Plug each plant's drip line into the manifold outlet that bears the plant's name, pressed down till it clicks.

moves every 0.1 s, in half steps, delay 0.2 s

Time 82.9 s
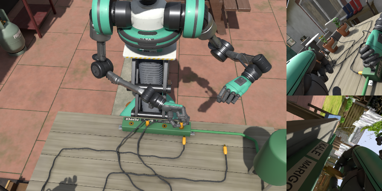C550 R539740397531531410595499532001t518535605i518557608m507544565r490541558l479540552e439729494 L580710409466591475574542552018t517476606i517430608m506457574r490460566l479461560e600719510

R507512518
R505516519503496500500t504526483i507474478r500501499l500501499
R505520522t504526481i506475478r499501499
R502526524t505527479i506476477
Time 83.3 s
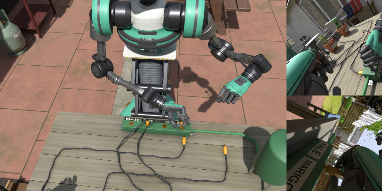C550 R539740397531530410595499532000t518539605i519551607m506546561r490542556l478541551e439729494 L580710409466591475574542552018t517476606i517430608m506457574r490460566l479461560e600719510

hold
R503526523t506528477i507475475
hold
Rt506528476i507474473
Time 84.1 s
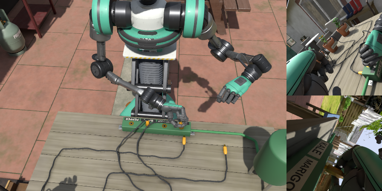C550 R539740397531531410595497532000t516541606i519550608m506546560r490543555l478542551e438729494 L580710410466591475574542552018t517476606i517430608m506457574r490460566l479461560e600719510

R512522518507496518500i507474472
R512522516510496522500t507529475
R512522516510498522500
R510524515508498517500
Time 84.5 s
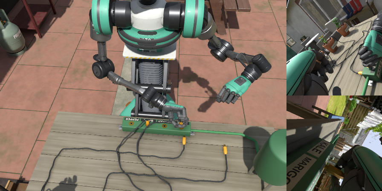C550 R539741396528536411595504532000t516542606i519550609m506546560r490543555l478542551e440729493 L579710410466591475574542552018t517476606i517430608m506457574r490460566l479461560e600719510

R511526517506498511500
R508528517503498507500
R506530521
R503530520
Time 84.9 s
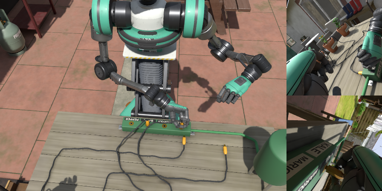C550 R540742396524543413594511532000t515542607i519550609m506546560r489543555l478542551e444728491 L579710410466591475574542552018t517476606i517430608m506457574r490460566l479461560e600719510

R503530520
hold
hold
R505530519
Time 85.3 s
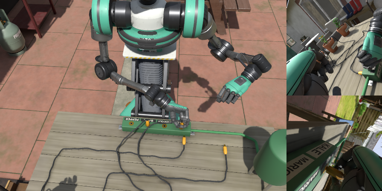C550 R540742396524543413594512532000t515542607i519550609m506546559r489543555l478542551e444728491 L579710410466591475574542552018t517476606i517430608m506457574r490460566l479461560e600719510

hold
hold
hold
R501514517
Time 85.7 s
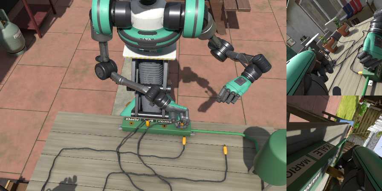C550 R540743396524543413594512532000t514542607i519550609m506546559r489543555l478542551e444728491 L579710409466591475574542552018t517476606i517430608m506457574r490460566l479461560e600719510

R501506514
R500500513
R502496512
R502496512
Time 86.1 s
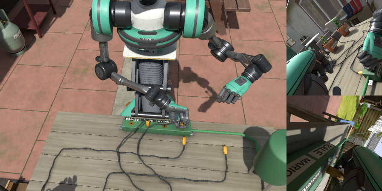C550 R540743396524544413594513532000t514543607i519550609m507546560r489543555l478542551e444728491 L580711409466591475574542552018t517476606i517430608m506457574r490460566l479461560e600719510

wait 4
R503496513
hold
R504494512
hold
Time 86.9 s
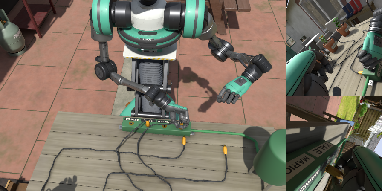C550 R540742396524544413594513532000t515543607i519550609m507546561r489543556l478542551e444728491 L580710409466591475574542552018t517476606i517430608m506457574r490460566l479461560e600719510

hold
Rt509527476i507474473
R504496512t506518492i503481490m500500503r500499502l500499501
R504498512t502489513i497512513m500497506r500498506l501498505
Rt499464517i496536516m499498512r501497506l500499505
Rt499460513i496543511m499499511r500499507l501499507
R503504507t500468505m499502510l501499504
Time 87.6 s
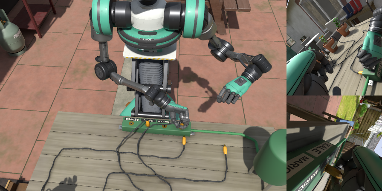C550 R540742396524543413594512533000t515542612i519551614m507544564r490541558l478540553e444728491 L580710409466591475574542552018t517476606i517430608m506457574r490460566l479461560e600719510

Rt501486500m500503508r500501503l501499503
Rm500503508r500500502
Rr500500501
R508508507
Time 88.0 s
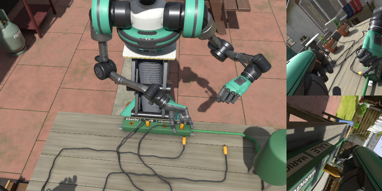C550 R539741397525543413594512533052t515501625i515593625m506542572r490540565l479539559e444728491 L579710410466591475574542552018t517476606i517430608m506457574r490460566l479461560e600719510

R507508509m499503507
hold
R507508509m500504506
R509508511
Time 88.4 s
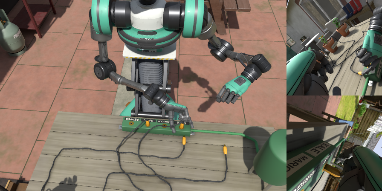C550 R539741397525543413594512533053t515500624i515594625m506542574r490540566l479539560e443728491 L579710410466591475574542552018t517476606i517430608m506457574r490460566l479461560e600719510

R508508514
R507508515500498500500
R503504520499498496500m500499499
R501500530498500491500m500498496
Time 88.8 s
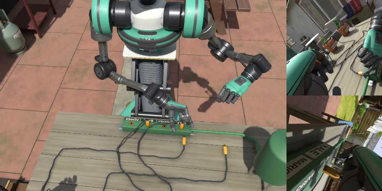C550 R539741398525544413594512533055t515500624i515594625m506546578r490540566l479539560e443729492 L579710410466591475574542552018t517476606i517430608m506457574r490460566l479461560e600719510

R501498540497500487500m500498496
R501500546496498485500m500499497e481492482
R502498547497498487500e478492479
R504498540500498490500
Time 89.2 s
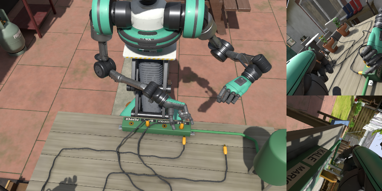C550 R539740402527541413594506532054t515500624i515594625m506544576r490540566l479539560e442730497 L580710409466591475574542552018t517476606i517430608m506457574r490460566l479461560e600719510

R504502530
R503502520499500498500
hold
hold
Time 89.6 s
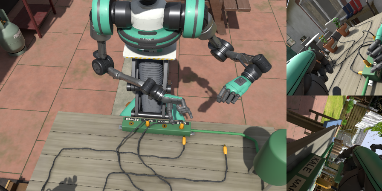C550 R538739408530538413595499532054t515500624i515594625m506544574r490540566l479539560e439731503 L579710409466591475574542552018t517476606i517430608m506457574r490460566l479461560e600719510

hold
hold
R506504511500498500500
hold
R506506511
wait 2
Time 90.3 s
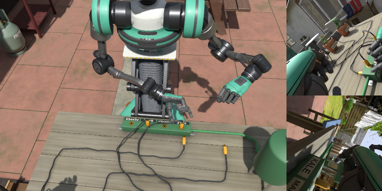C550 R539739409530537412595499532054t515500624i515594625m506544574r490540566l479539560e439731504 L579710409466591475574542552018t517476606i517430608m506457574r490460566l479461560e600719510

R506504511
R505500509 L498502504500502503500
R502486509503500500500 L486510498502506499500
R495466507508502501500 L470520488502512496500
R477446503515504503500e498484433 L451534477504520492500
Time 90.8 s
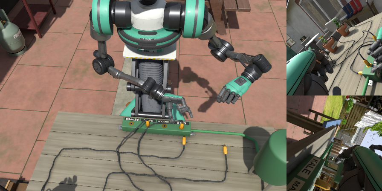C550 R539739409530537412595499532054t515500624i515594625m506544574r490540566l479539560e439731504 L579711409466591476574542552018t517476606i517430608m506457574r490460566l479461560e601719510

R456432499518504503500e474474416 L439544469506524488500
R435440498519506505500e450466412 L434552466509526485500e512478378
R419452498521506504500e446466426 L434556466508526484500
R410466500521506504500e449468443 L432554470505528483500
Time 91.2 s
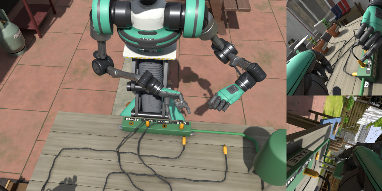C550 R533727408527546415596497529054t515500624i515594625m506544574r490540566l479539560e437730500 L570717404470594483583534543018t517476606i517430608m506457574r490460566l479461560e604717503

R408474500521508504500e453470453 L433552471505528483500
R405480499521508504500 L435552470505528483500
R403484498521508504500 L435552470502530483500
R401488497521508504500 L435552473500530484500
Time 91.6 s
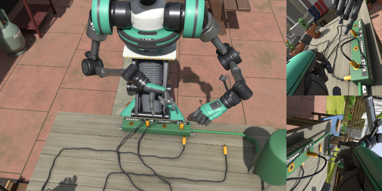C550 R514719408522559422597494524054t515500624i515594625m506544574r490540566l479539560e424726495 L556729396480598495594521526018t517476606i517430608m506457574r490460566l479461560e605714488

R400490500521508504500 L436550477499530486500
R400490503521508504500 L443542484497528487500
R400488503520508502500 L455530492495524491500
R401488505520508502500 L469514499492520496500
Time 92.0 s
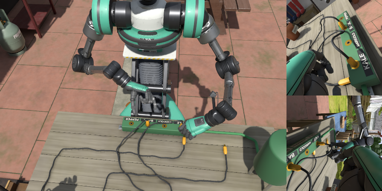C550 R493716407517571431598493518054t515500624i515594625m506544574r490540566l479539560e412720496 L544743389492600504599508507018t517476606i517430608m506457574r490460566l479461560e597713472

R401488505520506502500 L475498504489514499500
R401490505520506502500 L478482505488510502500
R401492505518508501500 L478474505
R401494505518508501500e494480461
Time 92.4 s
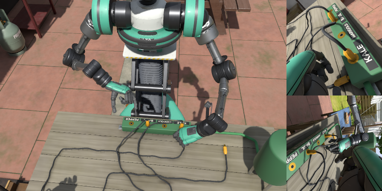C550 R472714408513581443599493512054t515500624i515594625m506544574r490540566l479539560e402714499 L540752387499600507600501496018t517476606i517430608m506457574r490460566l479461560e592713466

R403494506518506503500e498482453
R405496506518506503500e497478448
R408496507517506502500e498478446
R419496508514506502500e502480442
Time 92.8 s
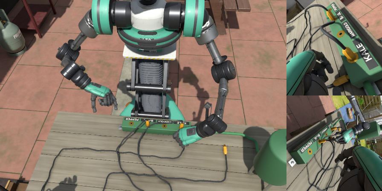C550 R450714408509589456600493506054t515500624i515594625m506544574r490540566l479539560e395708502 L540753387499600507600501496018t517476606i517430608m506457574r490460566l479461560e592713466

R435498508511504501500e507484438
R456498509507502502500e513488436
R475498510503502500500
R492496509500500500500
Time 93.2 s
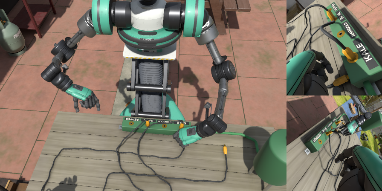C550 R432714408506594468600494500054t515500624i515594625m506544574r490540566l479539560e391704502 L540753387499600507600501496018t517476606i517430608m506457574r490460566l479461560e592713466

hold
R506496511
hold
hold
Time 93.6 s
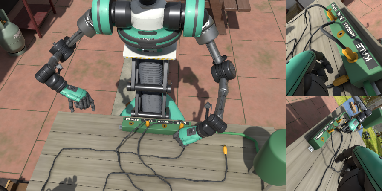C550 R428714407505596471600494499054t515500624i515594625m506544574r490540566l479539560e390702502 L541753387499600507600501496018t517476606i517430608m506457574r490460566l479461560e592713466

hold
R505496509
R503496507 L475468504
hold
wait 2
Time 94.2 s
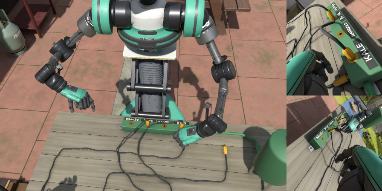C550 R427715407505596471600495499054t515500624i515594625m506544574r490540566l479539560e390702502 L540753387499600507600501496018t517476606i517430608m506457574r490460566l479461560e592713466

L475470507487512503500
L471474508487518503500
L469478507487520503500
L469482507485520504500
L471486505
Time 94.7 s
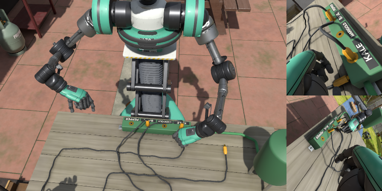C550 R427715407505596471600495499054t515500624i515594625m506544574r490540566l479539560e390702502 L540753387500600507600501493018t517476606i517430608m506457574r490460566l479461560e591712465

L473490504
L473486504
L473478504
L474472503
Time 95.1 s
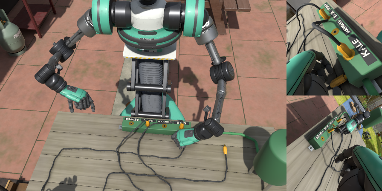C550 R427715407505596471600494499054t515500624i515594625m506544574r490540566l479539560e390702502 L539758387500600507599501488018t517476606i517430608m506457574r490460566l479461560e590713465

hold
hold
L474462503
L474460503t500497500i500503500
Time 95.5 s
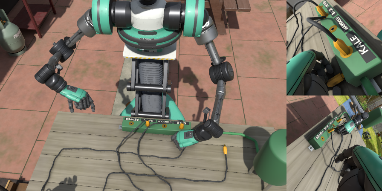C550 R427715407505596471600494499054t515500624i515594625m506544574r490540566l479539560e390702502 L539760387500600507599501488018t517476606i517430608m506457574r490460566l479461560e590713465

Lt500495500i500505500
Li500505500
Li500505500
Lt500498500i500505500
Li500505500
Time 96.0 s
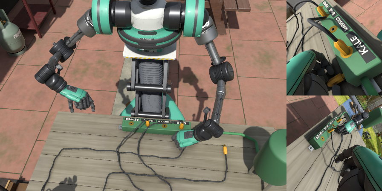C550 R427715407505596471600494499054t515500624i515594625m506544574r490540566l479539560e390702502 L539759387500600507599501488011t517472606i517434608m506457574r490460566l479461560e590713465

Lt501497500i501505500
Lt500497500i501505500
Lt500499500i501505500
Lt500495497i501506496m500500499r500500499l500500499
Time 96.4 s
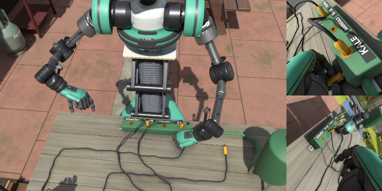C550 R427715407505596471600494499054t515500624i515594625m506544574r490540566l479539560e390702502 L539759387500600507599501488006t517470607i518440608m506457574r490460566l479461560e590713465

Lt501489494i502511493m500500497r500500497l500500497
Lt502483491i503515489l501500497
Lt502485492i503514490m500500497r500500497
Lt502484492i503516490m500500497r500500497l501499498
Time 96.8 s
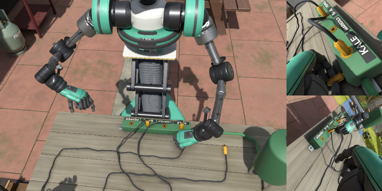C550 R427715407505596471600494499054t515500624i515594625m506544574r490540566l479539560e390702502 L539759387500600507599501488003t517468606i519442608m506456573r490460565l478461558e590713465

Lm500500497r500500497l501500498
Lm500500497r500500497l500500498
Lm500500497r500500497l500500498
L473460504
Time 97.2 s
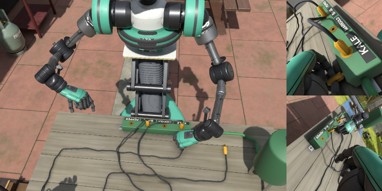C550 R427715407505596471600494499054t515500624i515594625m506544574r490540566l479539560e390702502 L539759387500600507599501488002t518466606i519442608m506456569r490460561l479460555e590713465

L474446506484510505500m500500497r500499498l500499498
L476428509479510506500
L474404513471510508500
L471384515465510510500i503517489m500499498r499499498l500499499
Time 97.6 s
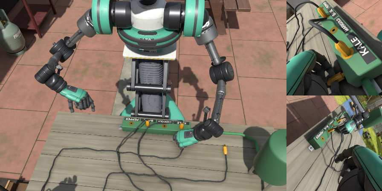C550 R427715407505596471600494499054t515500624i515594625m506544574r490540566l479539560e390702502 L539758387500600506599501487002t518466606i519442608m507456566r490460558l479460553e590713465

L465378517462510510500
L459380520463510512500
L452386520465510510500r500498499l500500499
L445392521465508510500
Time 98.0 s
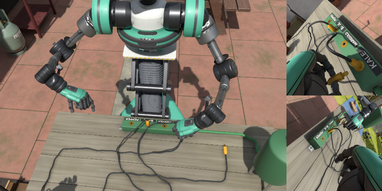C550 R427715407505596471600494499054t515500624i515594625m506544574r490540566l479539560e390702502 L537740387496599489599502485002t517466606i519442608m507455563r490459556l478458552e595712468

L436400523465508510500
L429408526465508510500
L421416530466508509500
L415426532466508509500
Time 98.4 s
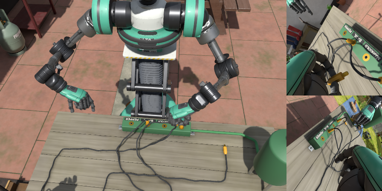C550 R427715407505596471600494499054t515500624i515594625m506544574r490540566l479539560e390702502 L527720389490594468598504481002t517466606i520442608m507455563r490457556l478458551e596712468

L410438531466508509500
L408448532466508509500
L405462535468508508500
L402478537469508509500
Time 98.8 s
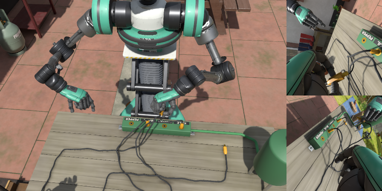C550 R427715407505596471600495499054t515500624i515594625m506544574r490540566l479539560e390702502 L510706391484584449597504476002t517466606i520442608m507455563r490457556l478458551e590713464

L405504538469508509500
L410534538471506508500e443528509
L427566533471506508500e460534530
L445588531469506507500e481532543
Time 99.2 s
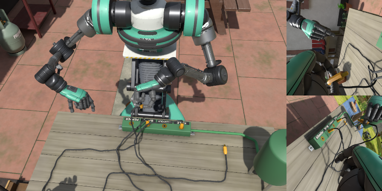C550 R427715407505596471600495499054t515500624i515594625m506544574r490540566l479539560e390702502 L489702396477570433596504471002t517466606i520442608m507455563r490457556l478458551e581716463

L465606530469506507500e497526548
L480612529471506505500e507518543
L489602524475506504500
L493582521481504505500t503485493
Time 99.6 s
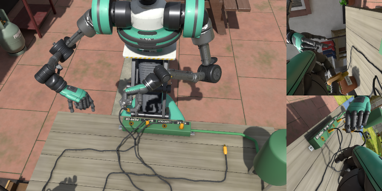C550 R427715407505596471600494499054t515500624i515594625m506544574r490540566l479539560e390702502 L476717401471552420594503467002t517466606i520442608m507455563r490457556l478458551e579725477

L497560515485504504500
L498538514491504502500
L499520511
hold
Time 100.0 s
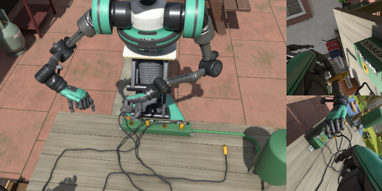C550 R427715407505596471600494499054t515500624i515594625m506544574r490540566l479539560e390702502 L475733403467539414594501465002t518466606i520442608m507455563r490457556l478458551e583727489

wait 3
L496504511
hold
hold
L496522508
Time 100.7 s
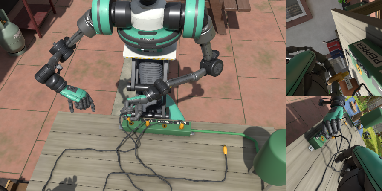C550 R427715407505596471600494499054t515500624i515594625m506544574r490540566l479539560e390702502 L475735403467537413593501464002t518466606i520442608m507455563r490457556l478458551e584727489

L496538508
L498536507
L497522510
L496514511
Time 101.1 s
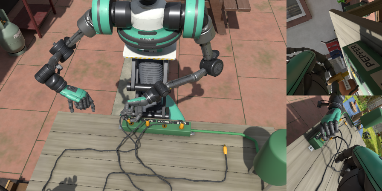C550 R427715407505596471600494499054t515500624i515594625m506544574r490540566l479539560e390702502 L475739403467537413594501465002t518466606i520442608m507455563r490457556l478458551e584727490

hold
L498510514500502500500
L501510517t505485492i503517488
L501510520
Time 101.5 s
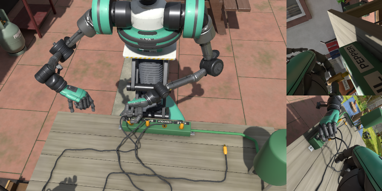C550 R427715407505596471600495499054t515500624i515594625m506544574r490540566l479539560e390702502 L475741403467537413594501465002t517466606i520442608m507455563r490457556l478458551e584727490

L502512522
L502512522
L501512520
L499514518
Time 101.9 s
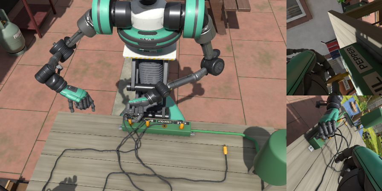C550 R428715407505596471600495499054t515500624i515594625m506544574r490540566l479539560e390702502 L476741404467536413593501464002t518466606i518442608m507455563r490457556l478458551e586726491

L497516515
hold
hold
L496508514
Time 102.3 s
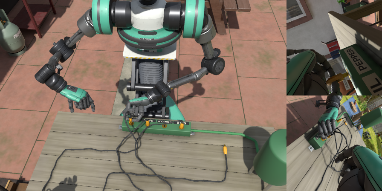C550 R427715407505596471600495499054t515500624i515594625m506544574r490540566l479539560e390702502 L477741405466536413593501464002t518466606i518442608m507455563r490457556l478458551e586726492

R505496509 L497502512
L497492512
L496482511
L496476511t500485492i504516489
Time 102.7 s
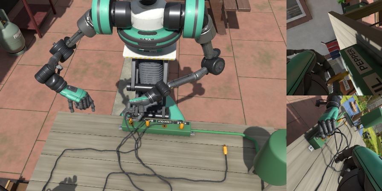C550 R427715407505596471600494499054t515500624i515594625m506544574r490540566l479539560e390702502 L477740405467537413593501464002t520466606i518443608m507455563r490457556l478458551e586726492

L496480511500500500500e480496447
L497490510e480496449
hold
hold
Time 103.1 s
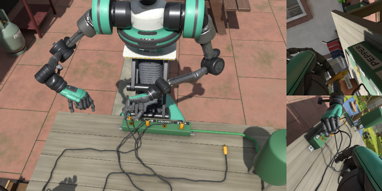C550 R427715407505596471600494499054t515500624i515594625m506544574r490540566l479539560e390702502 L477735405467537413594501465002t521466606i518443608m507455563r490457556l478458551e586726492

hold
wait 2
L496508511
hold
hold
